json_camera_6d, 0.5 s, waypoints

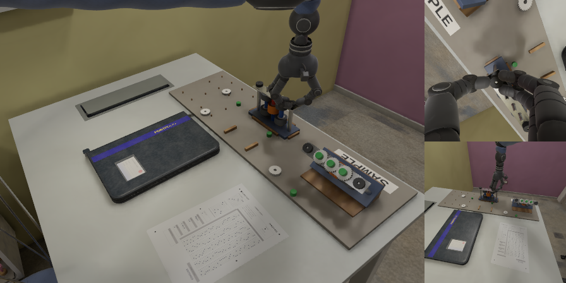R 251 -114 998, 5 76 65, -100 2 5, 14, tips 0 -20 159, 15 15 160, -15 18 160. Base. Camera 705, -7 -76 -65
{"arm": {"position": [0.251, -0.114, 0.998], "rotation": [-0.025, 0.651, -0.759, -0.998, 0.021, 0.052], "gripper": 0.014, "thumb": [0.000, -0.020, 0.159], "index": [0.015, 0.015, 0.160], "middle": [-0.015, 0.018, 0.160]}, "base": [0.000, 0.000, 0.000]}

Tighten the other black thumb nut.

{"arm": {"position": [0.251, -0.115, 0.999], "rotation": [-0.032, 0.650, -0.759, -0.998, 0.017, 0.057], "gripper": 0.026, "thumb": [0.000, -0.025, 0.158], "index": [0.015, 0.025, 0.160], "middle": [-0.015, 0.022, 0.160]}, "base": [0.000, 0.000, 0.000]}
